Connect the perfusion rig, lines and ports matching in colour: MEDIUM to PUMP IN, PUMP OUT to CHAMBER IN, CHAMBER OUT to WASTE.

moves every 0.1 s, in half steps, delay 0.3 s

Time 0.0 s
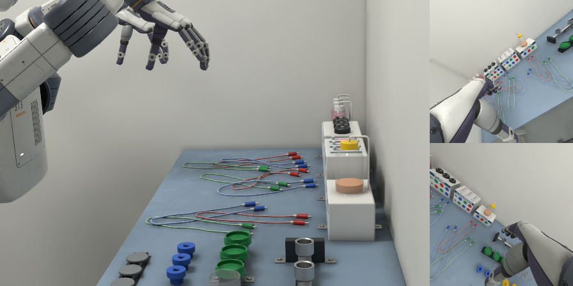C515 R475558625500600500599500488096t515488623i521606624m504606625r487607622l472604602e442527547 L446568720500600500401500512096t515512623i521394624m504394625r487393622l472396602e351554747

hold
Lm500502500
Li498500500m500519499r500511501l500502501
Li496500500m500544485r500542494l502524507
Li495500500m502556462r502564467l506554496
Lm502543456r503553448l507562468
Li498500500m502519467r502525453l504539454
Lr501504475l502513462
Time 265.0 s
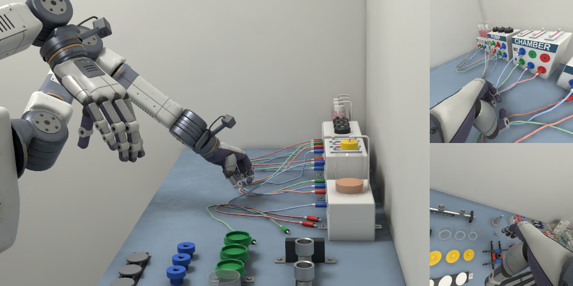C515 R455572511500600500578500438096t515488623i521606624m504606625r487607622l472604602e385541461 L511645675538590479450500413006t518469607i518438608m506457574r490460566l479461560e414555675

L568512452499504508500t500499500i500501500m500500501r500501500l500501500
L577514449499504508500t500495498i501505498m500500499r500500499l500500499
L575518449499506506500t500500501i500499501m500500501r500500501l500500501
L564522455500504504500
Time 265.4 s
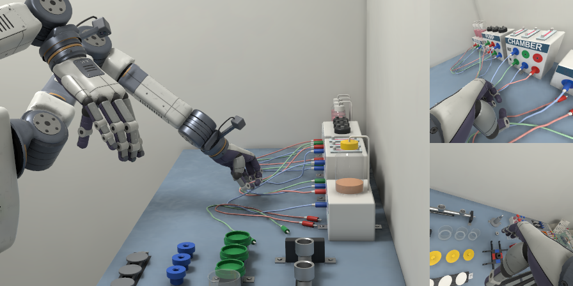C515 R455572511500600500578500438096t515488623i521606624m504606625r487607622l472604602e385541461 L518646670535591478449499414004t518467606i518440607m506457574r490460566l479461559e419556674

L542528471500502502500t500502501
L520536486
L505538493
L499534492r500500499
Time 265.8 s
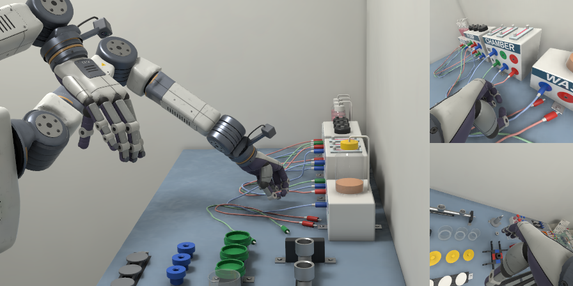C515 R455572511500600500578500438096t515488623i521606624m504606625r487607622l472604602e385541461 L532650660530592476446496416003t518466607i518440608m506457574r490460566l479461560e434563673

L495522489500500500500
L492512485
L493504489
hold
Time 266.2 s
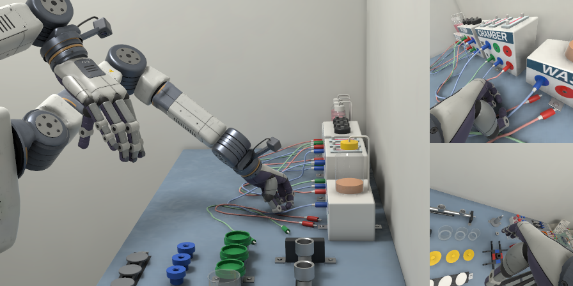C515 R455572511500600500578500438096t515488623i521606624m504606625r487607622l472604602e385541461 L533658658530592476446496416004t518467607i518439608m506457574r490460566l479461560e439567672

hold
hold
Lt499500500
L500504500
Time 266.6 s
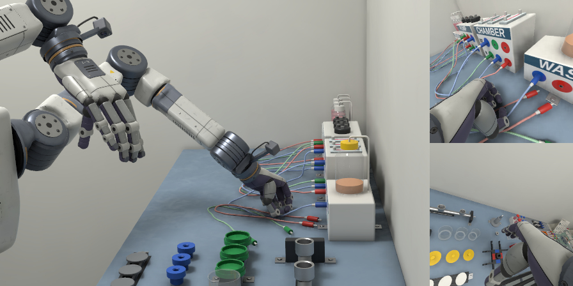C515 R455572510500600500578500438096t515488623i521606624m504606625r487607622l472604602e385541461 L532658656530592476446495416004t518467606i518439608m506457574r490460566l479461560e440568672

L498510498
L498512498t500496500i500505500
L498506498
Lt500496500
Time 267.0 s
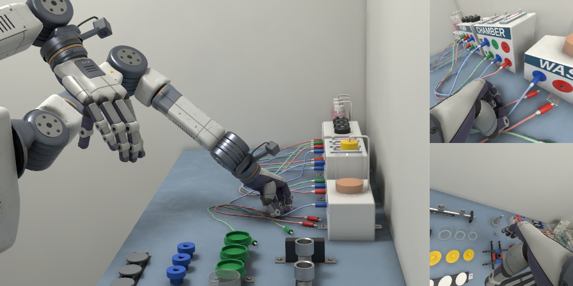C515 R455572510500600500578500438096t515488623i521606624m504606625r487607622l472604602e385541461 L532659656530592476446495416004t517467606i518439608m506457574r490460566l479461560e440568672

Li501504500
Li501504500
Lt499499500i500504500
Lt499497500i500504500
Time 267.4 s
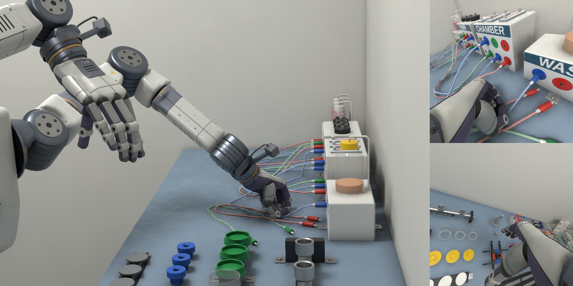C515 R455572510500600500578500438096t515488623i521606624m504606625r487607622l472604602e385541461 L532660656530592476446496416000t518462606i519444607m506457574r490460566l479461560e440568672

Li500504500
Lt500496500
Lt500498499i500502499l500500499
Lt501493496i502507496m500500498r500500498l500500498
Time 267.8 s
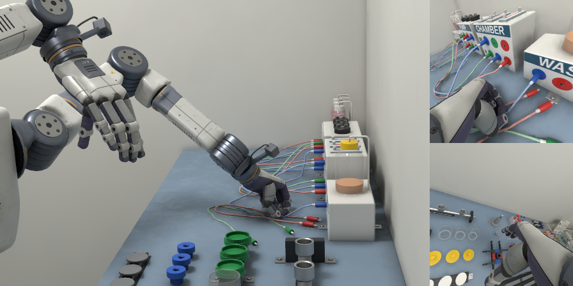C515 R455572510500600500578500438096t515488623i521606624m504606625r487607622l472604602e385541461 L532660656530592476446496416000t518461607i519448608m506457574r490460566l479461560e440569672

Lt501488493i502511493m500500497r500500497l501500497
L497504506498498500500t501487492i502512492m500500497r500500497
L490504517498494500500m500500497r500500497l501499497
L484504528500488502500m500500497r500500497
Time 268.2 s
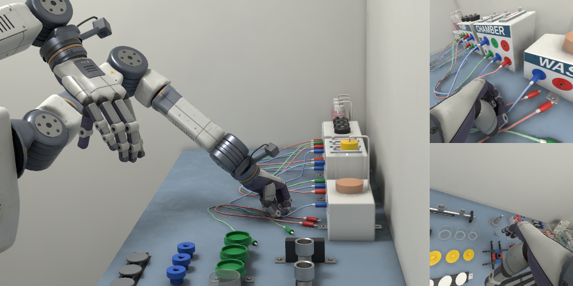C515 R455572510500600500578500438096t515488623i521606624m504606625r487607622l472604602e385541461 L532660656530592476446496416000t519461607i521448608m506457574r490460565l478461559e440568672

L482504534500482502500m500500497r500500497l500500498
L483504536500480500500m500500497r500500497l500500498
L487504537500478500500m500500497l500500498
L491504537500476500500m500500497r500499497l500499498
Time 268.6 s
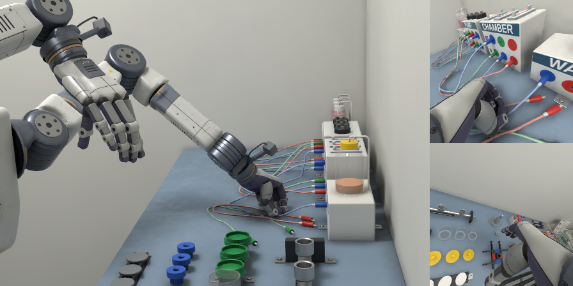C515 R455572510500600500578500438096t515488623i521606624m504606625r487607622l472604602e385541461 L530660660531592477451495413000t518461607i519448608m507457570r490460561l479460556e439567672

L494504535502474500500m500500497l500499498
L495504528502478500500m500500497l500499498
Lm500499498r499499499
Ll500499499
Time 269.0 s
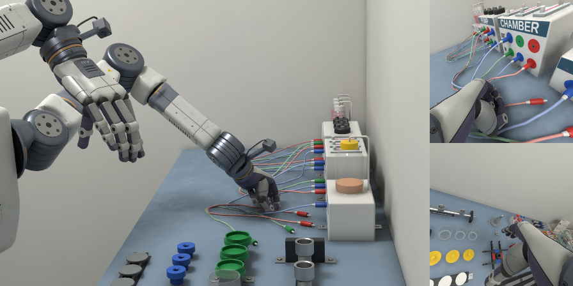C515 R455572510500600500578500438096t515488623i521606624m504606625r487607622l472604602e385541461 L528660667535592482466495406000t518461607i519448608m507457566r490459558l479460553e438567673

Lm500499499r500499499
Lm500499499r500499499
Lt503479485i504518485m500500501r500499500
L500502502t505470474i507526474l501500501
L502496502t505473477i506524477r500500501
L502488502t502485488i503512489m500500502r500502503l500500503
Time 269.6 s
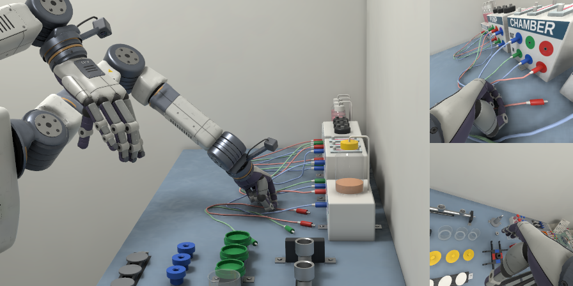C515 R455572510500600500578500438096t515488623i521606624m504606625r487607622l472604602e385541461 L527660670536592486473495404000t518461607i519448608m507455563r490458556l478458551e438567673

L508484497500502500500t500501498i500496498m500501507r500501505l500501504
L518486488500508498500t500508500i499490500m500501505r500501508l501502506
L528490481501512494500t500509500i499489500r500501506l501502505
L535492480503514494500m500500502r500501504
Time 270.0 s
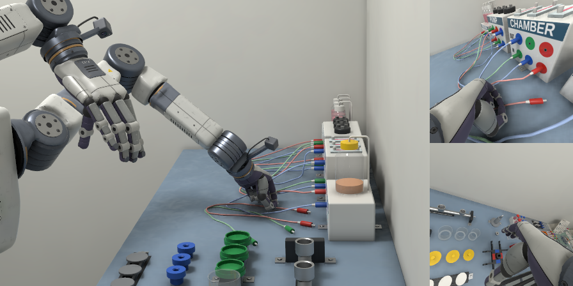C515 R455573511500600500578500438096t515488623i521606624m504606625r487607622l472604602e385541461 L527659670536592486473495404000t518460607i519448608m507456564r490458558l478458552e438567673

L534492482503514494500t500503500i499497500m500500505r500500502
L532492482503514494500i500500501l500501501
L524494485t500499500
L511496493500504498500i500501500
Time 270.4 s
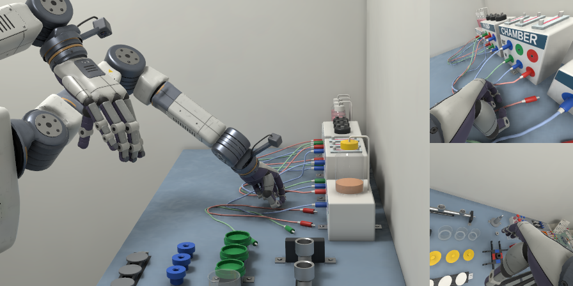C515 R455572510500600500578500438096t515488623i521606624m504606625r487607622l472604602e385541461 L533656667537592484466497406006t518468606i518438607m507457570r490460565l479460559e439568672

L502500498
hold
hold
L519508492500500498500
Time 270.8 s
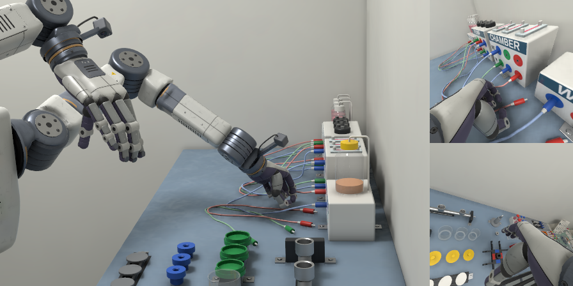C515 R455572510500600500578500438096t515488623i521606624m504606625r487607622l472604602e385541461 L538655664538591482460499408007t518468606i518437608m507457574r490460566l479461560e441570672

L534518486
L530526488
L517526494502500500500
L506516499
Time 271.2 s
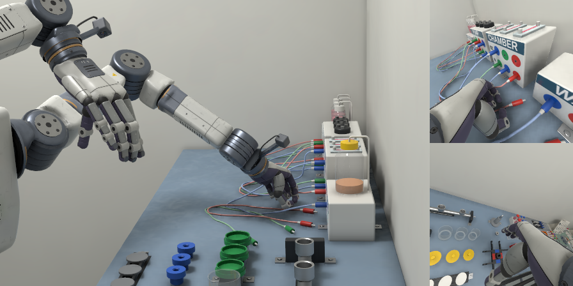C515 R455572511500600500578500438096t515488623i521606624m504606625r487607622l472604602e385541461 L540656663539590482459500409006t518468606i518438608m507457574r490460566l479461560e442570672

hold
hold
Lt500496500i501505500
hold
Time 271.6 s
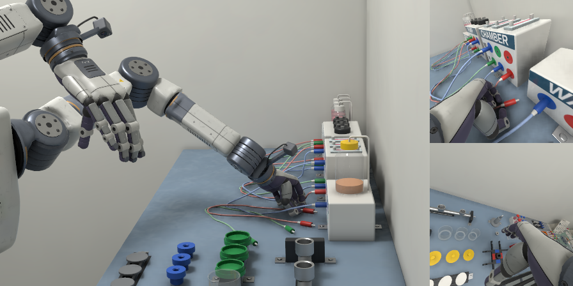C515 R455572510500600500578500438096t515488623i521606624m504606625r487607622l472604602e385541461 L543660662539591483460501409006t518468606i518438608m507457574r490460566l479461560e446575670

hold
Li500505500
Lt499499500
Lt499499500i500505500
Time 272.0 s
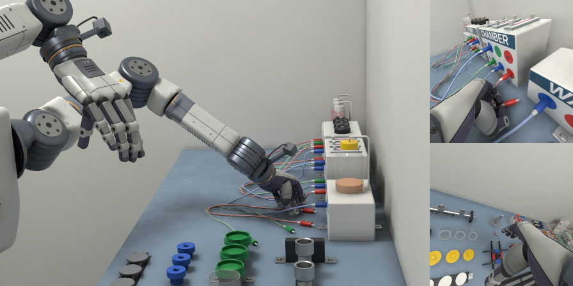C515 R455572510500600500578500438096t515488623i521606624m504606625r487607622l472604602e385541461 L543660662539591483460501409001t518465606i519442608m507457574r490460566l479461560e446575670

Lt500498500i501505500
Lt500497501
Lt500501500i500501500
Lt500497499i500503498m500500499r500500499l500499499
